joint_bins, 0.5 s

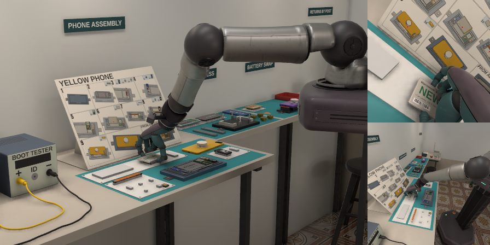R joints -26 89 -56 88 130 33 -69, 628 -135 3, 0 0 -100, 92 -40 0, 34, tips 15 13 111, 15 80 111, 6 44 65, -10 40 57, -22 40 53. Torso joints 826. Camera 58 1382 525, 28 -93 -24, -96 -29 0

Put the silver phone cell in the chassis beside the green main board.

115 115 123 155 131 137 120 49 128 128 128 128 128 128 128 129 126 128 128 128 128 128 127 128
